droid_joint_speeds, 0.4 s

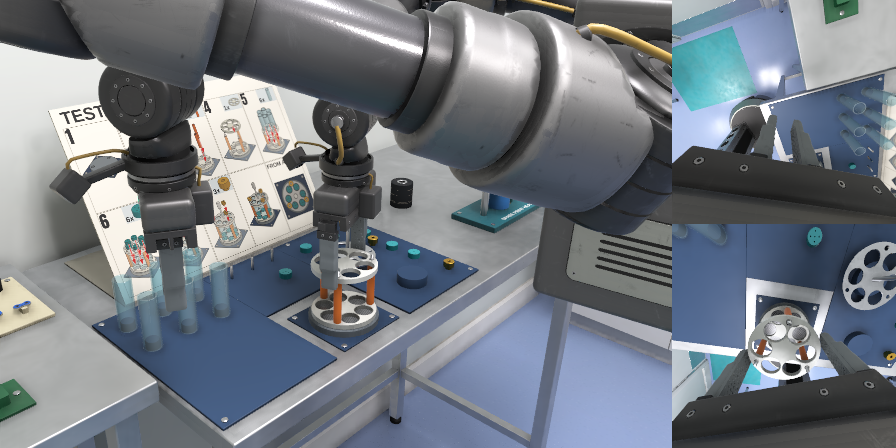R joints 103 -10 -108 98 -68 10 6, 418 59 72, 0 0 -100, 21 -98 0, 96. L joints 119 47 -119 121 -75 13 32, 452 331 145, 0 0 -100, 79 -62 0, 21. Torso joints 775. Base. Camera -13 726 492, 51 -76 -42, -83 -56 1

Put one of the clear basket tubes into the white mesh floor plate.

[0.04, 0.01, 0.03, 0.02, -0.02, 0.03, 0.01, 0.05, -0.02, -0.06, 0.02, -0.03, 0.01, 0.01, 0.03, 0.81, 0.000, 0.000, 0.000, 0.000]
